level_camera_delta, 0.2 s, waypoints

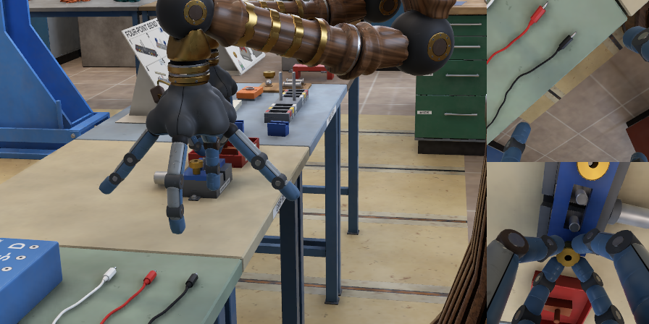R -91 473 1698, 0 100 0, -69 0 73, 20, tips 0 -19 178, 20 0 178, 0 21 179, -20 0 178. L -85 403 1152, 0 100 0, 24 0 97, 162, tips 0 91 179, 144 0 160, 0 -91 179, -146 0 158. Base. Camera 1352, -1 29 96, 100 4 0

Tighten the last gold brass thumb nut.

R500499500500550500485t500511494i485502492m500483490r516499491 L500500500500500500501t500500500i503500497m500500500r500500500
